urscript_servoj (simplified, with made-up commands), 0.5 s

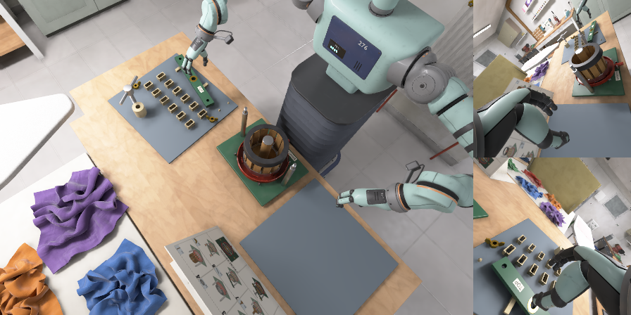R joints 64 100 -69 128 75 -58 79, 440 -342 143, 0 1 -100, 100 -3 0, 54, tips 13 6 105, 19 73 105, 5 72 105. L joints 28 88 -5 112 127 -82 12, 434 334 241, 1 -1 -100, -72 69 -1, 40, tips 13 -13 104, 20 -66 105, 5 -66 105. Torso joints 275. Base. Camera 800 266 952, -28 -28 -92, -77 64 4
right: servoj([1.1158, 1.7409, -1.1971, 2.2366, 1.3102, -1.0209, 1.3743])
right: rq_move(85)
right: set_thumb([0.013, 0.006, 0.105])
right: set_index([0.019, 0.073, 0.105])
right: set_middle([0.005, 0.072, 0.105])
left: servoj([0.4964, 1.5273, -0.0868, 1.9602, 2.2083, -1.4305, 0.2008])
left: rq_move(128)
left: set_thumb([0.013, -0.013, 0.104])
left: set_index([0.020, -0.066, 0.105])
left: set_middle([0.005, -0.066, 0.105])
set_torso([0.275])
set_base([0.000, 0.000, 0.0000])

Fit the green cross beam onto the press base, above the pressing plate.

right: servoj([0.9496, 1.7154, -1.2504, 2.1421, 1.0438, -0.8910, 1.5060])
right: set_index([0.020, 0.072, 0.105])
left: servoj([0.4980, 1.5273, -0.0882, 1.9602, 2.2078, -1.4313, 0.2016])
left: set_thumb([0.013, -0.012, 0.104])
set_base([0.000, 0.000, 0.0002])
